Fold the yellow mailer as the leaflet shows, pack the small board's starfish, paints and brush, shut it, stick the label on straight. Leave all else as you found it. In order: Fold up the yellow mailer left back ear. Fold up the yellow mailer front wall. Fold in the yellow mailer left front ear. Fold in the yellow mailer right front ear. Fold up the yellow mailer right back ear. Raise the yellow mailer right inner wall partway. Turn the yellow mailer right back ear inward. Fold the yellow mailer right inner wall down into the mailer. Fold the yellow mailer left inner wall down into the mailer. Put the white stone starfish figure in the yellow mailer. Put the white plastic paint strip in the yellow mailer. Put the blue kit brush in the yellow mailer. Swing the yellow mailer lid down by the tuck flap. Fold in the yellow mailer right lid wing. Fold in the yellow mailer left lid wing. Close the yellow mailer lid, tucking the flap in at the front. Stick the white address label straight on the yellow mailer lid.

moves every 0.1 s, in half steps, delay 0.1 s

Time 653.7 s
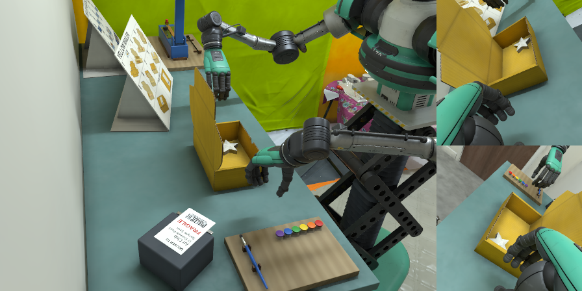C534 R507639533501600500527500404034t515522624i521571625m504572626r488572622l473574609e565623592 L539647426499600500555501417039t515480624i521426625m504426625r488425622l473423609e633594399

L567520442499530498500
L547514458501522497500
L526510478501512497500
L509504492499506498500
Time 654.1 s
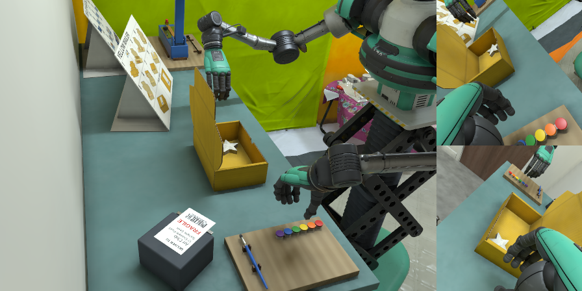C534 R507639533501600500527500404034t515522624i521571625m504572626r488572622l473574609e565622592 L553650414499600500536501407039t515480624i521426625m504426625r488425622l473423609e640594397

hold
hold
L499528506
L497554509
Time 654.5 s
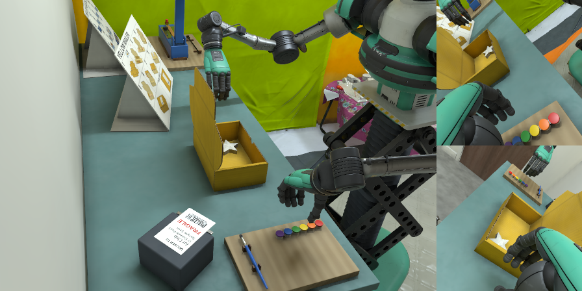C534 R507639533501600500527500404034t515522624i521571625m504572626r488572622l473574609e565622592 L554650412500600500533500406039t515480624i521426625m504426625r488425622l473423609e641594397

L497568509
L498564504
L501548502
L501530502
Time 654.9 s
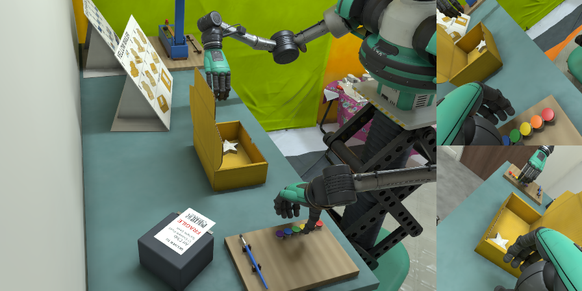C534 R507640533501600500527500404034t515522624i521571625m504572626r488572622l473574609e565622592 L553662414500600500534500406039t515480624i521426625m504426625r488425622l473423609e638598399

L500514500
L500506500
hold
Lt500498500i500503500m500503500r500503500l500503500
